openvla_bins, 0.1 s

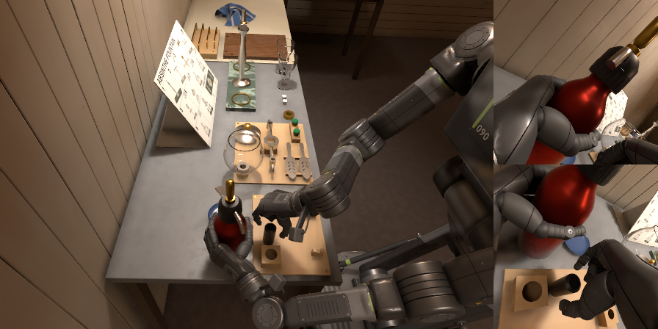R 60 162 797, -4 68 74, -85 -41 33, 35, tips 15 11 124, 15 79 125, 6 43 74, -10 40 66, -21 39 60. L -40 139 750, 4 -73 68, 96 21 17, 53, tips 31 -11 122, 22 -85 124, 4 -75 128, -12 -78 122, -27 -89 109. Base. Camera 762, 4 -67 -74

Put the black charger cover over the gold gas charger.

128 128 128 128 128 128 79 128 128 128 128 127 128 128 128 128 128 128 128 128 128 128 128 128 128 128 128 128 103 128 128 128 128 128 128 128 128 128 128 128 128 128 128 128 128 128 128
